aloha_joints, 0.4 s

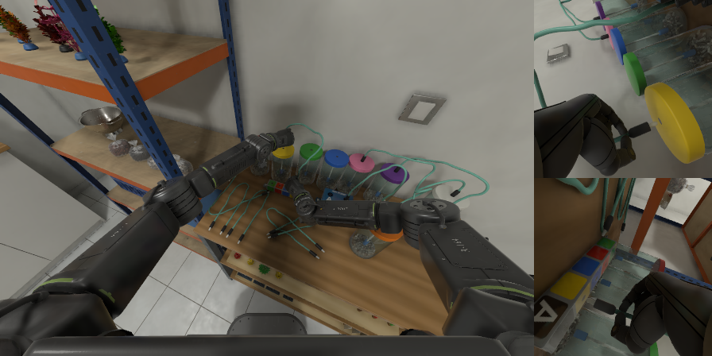R joints 60 32 -106 86 -32 -53 47, 623 -130 88, 82 -44 -38, 50 86 9, 0, tips 15 31 90, 16 45 92, 6 38 53, -9 36 47, -18 35 43. L joints 64 4 -69 50 57 -12 -70, 743 -75 230, 92 -5 -39, 2 100 -8, 0, tips 15 -30 91, 16 -44 93, 5 -38 53, -9 -37 47, -18 -35 42. Torso joints 855. Base. Head 0 49. Camera 134 -1 672, 66 0 -75, 0 -100 0
[1.117, 0.075, -1.209, 0.869, 0.991, -0.202, -1.219, 0.00, 0.015, -0.030, 0.091, 0.016, -0.044, 0.093, 0.005, -0.038, 0.053, -0.009, -0.037, 0.047, -0.018, -0.035, 0.042, 1.055, 0.553, -1.851, 1.495, -0.561, -0.930, 0.818, 0.00, 0.015, 0.031, 0.090, 0.016, 0.045, 0.092, 0.006, 0.038, 0.053, -0.009, 0.036, 0.047, -0.018, 0.035, 0.043, 0.855, 0.000, 0.000, 0.000, -0.001, 0.849]

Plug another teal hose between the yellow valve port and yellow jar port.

[1.119, 0.068, -1.227, 0.850, 1.017, -0.185, -1.233, 0.00, 0.016, -0.043, 0.084, 0.019, -0.031, 0.084, 0.005, -0.038, 0.053, -0.009, -0.037, 0.046, -0.018, -0.034, 0.043, 1.044, 0.544, -1.850, 1.473, -0.575, -0.925, 0.831, 0.00, 0.019, 0.058, 0.067, 0.023, 0.018, 0.066, 0.006, 0.038, 0.053, -0.009, 0.036, 0.047, -0.018, 0.035, 0.042, 0.855, 0.000, 0.000, 0.000, 0.001, 0.848]
